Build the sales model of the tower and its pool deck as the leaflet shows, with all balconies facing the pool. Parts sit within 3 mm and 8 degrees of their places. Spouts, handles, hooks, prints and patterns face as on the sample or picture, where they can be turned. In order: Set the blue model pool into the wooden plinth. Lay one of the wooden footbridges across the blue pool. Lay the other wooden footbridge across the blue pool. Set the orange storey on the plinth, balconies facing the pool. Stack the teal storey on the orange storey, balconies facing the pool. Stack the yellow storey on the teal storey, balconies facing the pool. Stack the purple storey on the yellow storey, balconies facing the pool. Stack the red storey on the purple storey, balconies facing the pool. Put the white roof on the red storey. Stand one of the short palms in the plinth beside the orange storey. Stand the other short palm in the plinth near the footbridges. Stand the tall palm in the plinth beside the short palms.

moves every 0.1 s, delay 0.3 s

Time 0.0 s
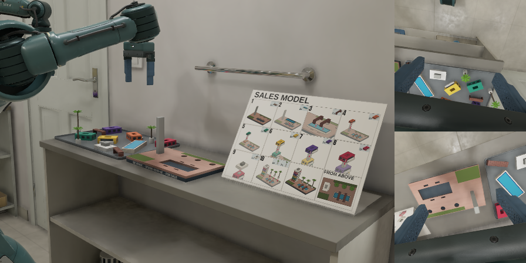C512 R453531593501600500432501574110e464486520 L364528623500600499431500573110e290466626

hold
B500501500
B501503500
B501507501
B502511502
B503515502
B504518502
B504521502
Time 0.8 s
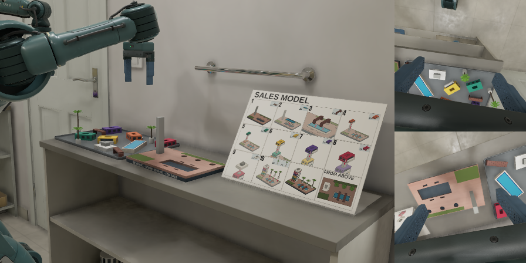C512 R452531594500600500432500574110e462487522 L363528625500600500431500573110e288466629

B505524503
B505527504
B506530504
B506532504
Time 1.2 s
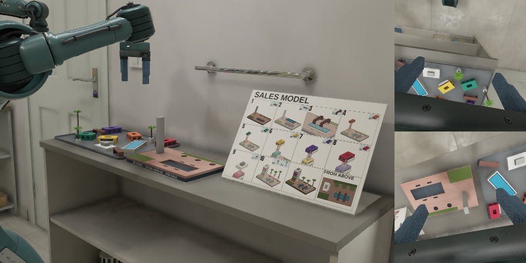C512 R447531602500600500432501573110e458487530 L358528632500600500431500572110e283466636

B507534504
B507535505
B507537505
B507538505
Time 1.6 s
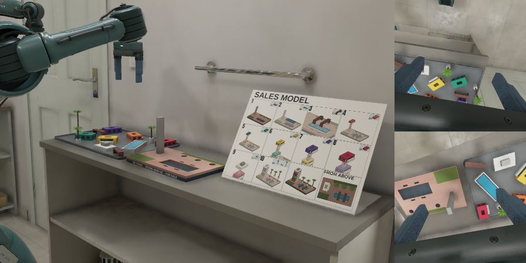C512 R439531614501600500431501572110e451487543 L350528643500600499430500571110e274466646

B508539505
B508540505
B508540505
B508540505
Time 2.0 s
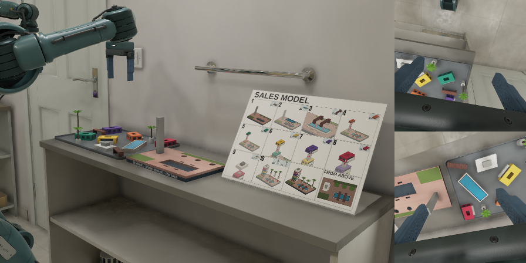C512 R431531627501600500430501571110e444487555 L340528655500600499429500570110e266466656

B508539505
B507538505
B507538505
B507537504
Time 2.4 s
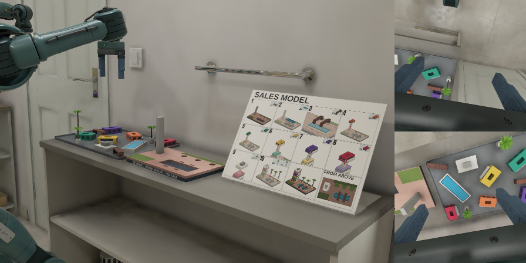C512 R420531643501600500429501570110e434486571 L329528670500600499428500569110e255466669

B507534504
B506531504
B506530504
B505527503
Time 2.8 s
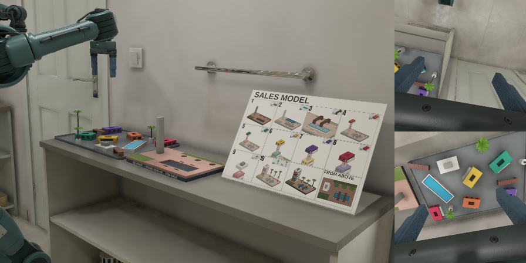C512 R408531660501600500428501569110e423486589 L317528685500600499427501568110e242466685

B505524503
B504521503
B504518503
B503515502
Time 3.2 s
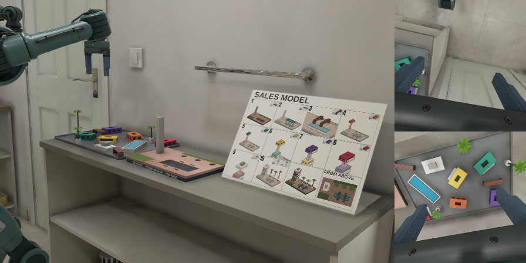C512 R401531670501600500427501569110e417486598 L310528694500600499426500567110e235466692

B502511501
B501507501
B501504500
hold
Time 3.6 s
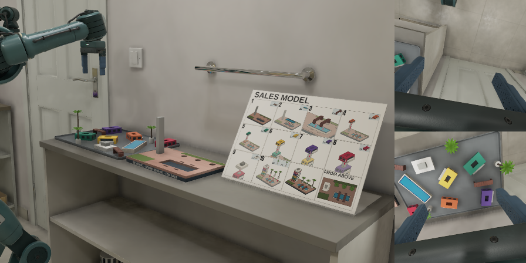C512 R396531677501600500427501568110e412486605 L304528701500600499426500567110e230466698

hold
hold
hold
hold
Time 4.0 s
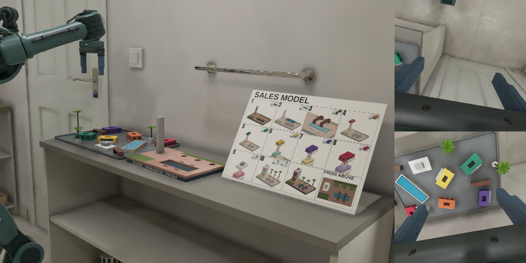C512 R394531679501600500427501568110e411486607 L303528702500600499426500567110e229466699

R500501500 L500501500
R500504500e500504500 L500504500e500504500
R500511500e500511500 L500511500e500512500
R500519500e500519500 L500519500e500519500
R500525500e500523500 L500525500e500522501
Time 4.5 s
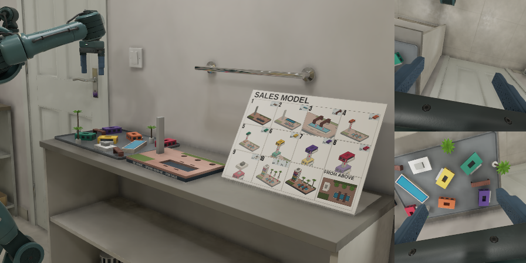C512 R394531679501600500427501568110e411487607 L303528702500600500426500567110e229467699

R500527500e501525500 L500528500e500523501
R500524500e500523500 L500524500e500523501
R500523500e500522500 L500522500e500522500
R500521500e500521500 L500521500e500521500
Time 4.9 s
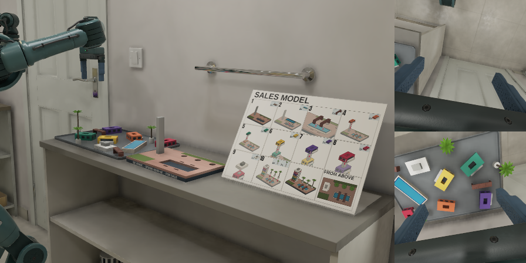C512 R394539679501600500427501568110e411493607 L303535702500600499426500567110e229473700

R500520500e500521500 L500520500e500521500
R500520500e500521500 L500520500e500521500
R500521500e500521500 L500521500e500521500
R500520500e500521500 L500521500e500521500
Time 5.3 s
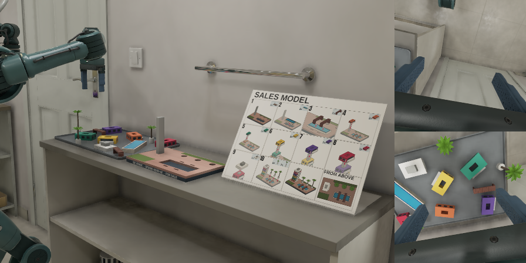C512 R394549679501600500427501568110e411503607 L303546702500600499426500567110e229482700

R500518500e499520500 L500518500e500520499
R500513500e498516501 L500513500e499518498
hold
R500501500
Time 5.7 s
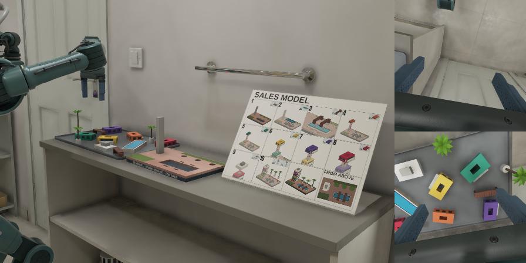C512 R394559679501600500427501568110e411514607 L303555702500600499426500567110e229493700

R500500500 L500500500
hold
hold
R504495497500506500460
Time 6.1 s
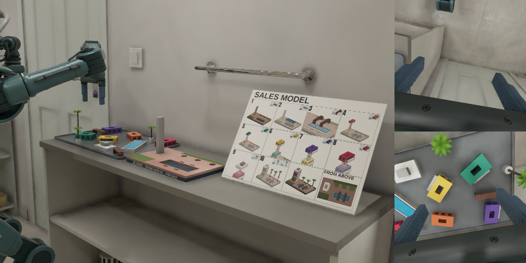C512 R394561679501600500427501568110e411516607 L303557702500600500426500567110e229496699

R508491494500513500460
R513491490500522500461
R517495487500528500500 L500500500
R521499485500533500500
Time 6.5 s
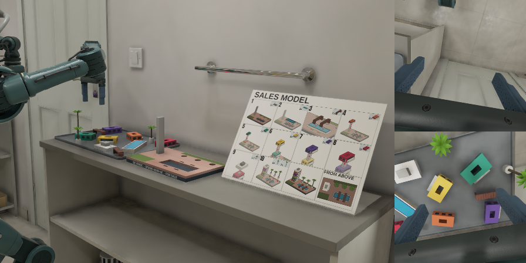C512 R395560679501600500429501570106e411516606 L303558702500600499426500567110e229496699

R522502484500536500500
R523504484500537500500
R522505484500537500500
R522506484500537501500e507499481
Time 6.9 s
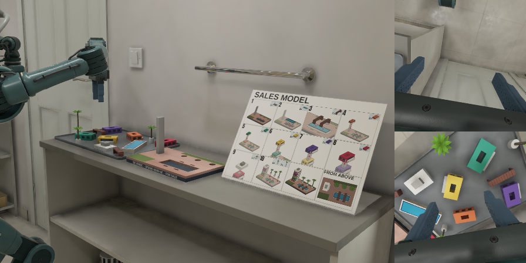C512 R403558673501600500466500594067e415514599 L303558702500600499426500567110e229496699

R523508483500537501500
R523509483500537500500
R523510483499537500500
R523511483499537500500
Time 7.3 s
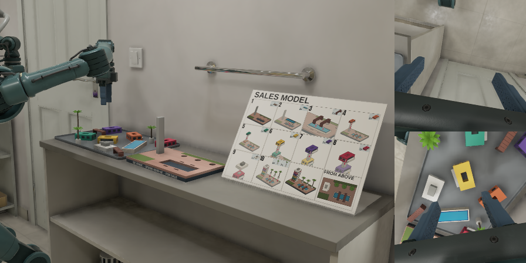C512 R411560667500600500514500599067e417515593 L303558702500600499426500567110e229496699

R522513484500537500500
R522515484500537500500
R522517484500537500500e504504484
R523520483500537500500e503503483
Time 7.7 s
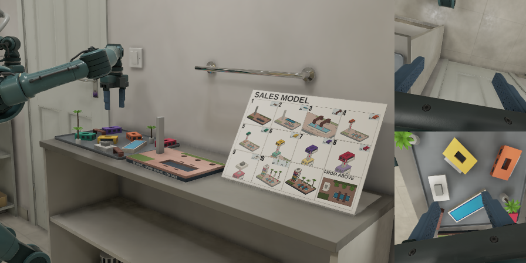C512 R421564659500600500563501578067e420516585 L303558702500600499426500567110e229496699

R522522484500536500500e504508486
R523528484500537500500e504510486
R522534484500536500500e505514488
R516534487500527500500e504513491
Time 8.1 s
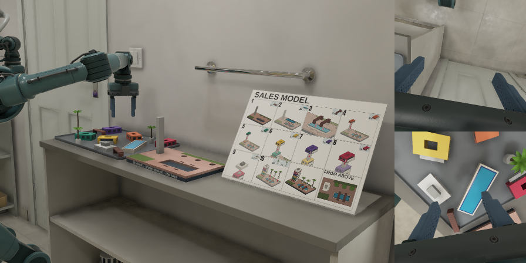C512 R432572652499600500596501527067e422519577 L303558702500600499426500567110e229496699

R510531492500517499500
R505522497500508499500
R502514499
R501506500
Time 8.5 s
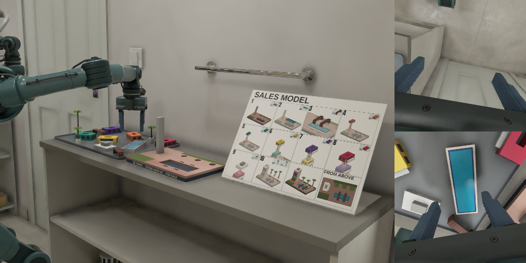C512 R439584646499600500599501486067e424523573 L303558702500600500426500567110e229496699

R500503500500500500500
hold
hold
hold
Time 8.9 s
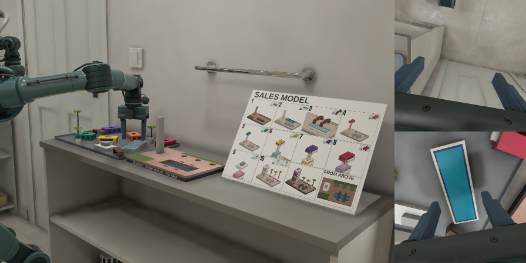C512 R440591645500600500598500478067e424526573 L303558702500600499426500567110e229496699

R499505498499500500500
R498510496
R498514496
R500514498
R500512500
